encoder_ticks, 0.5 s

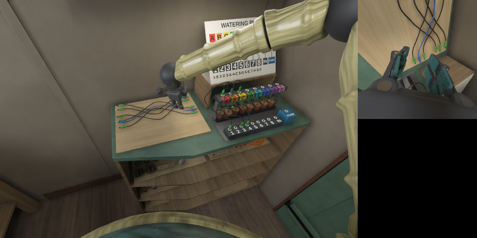R joints 121 6 55 100 88 58 7, 764 138 1016, 46 -6 -89, 89 -5 46, 49. Torso joints 667. Base. Camera 130 16 1519, 70 14 -70, 20 -98 0
3425,2111,2670,3190,3045,2712,2132,49,667,0,0,2048

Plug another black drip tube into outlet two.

3292,2058,2724,2922,3215,2775,1691,64,667,0,0,2048
